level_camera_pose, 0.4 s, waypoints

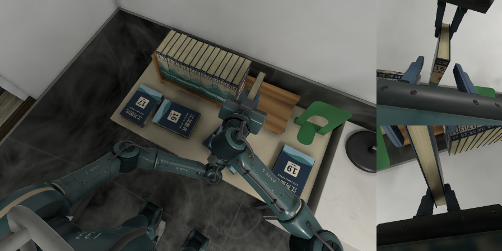R 146 573 320, 42 42 81, -88 -5 47, 23. L 121 664 285, 42 -56 72, 88 5 -48, 62. Base. Camera 1695, -6 92 38, 100 7 0
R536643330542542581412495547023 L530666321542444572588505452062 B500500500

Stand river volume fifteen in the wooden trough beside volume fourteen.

R536643330542541581412495547001 L531664323542445572588505452062
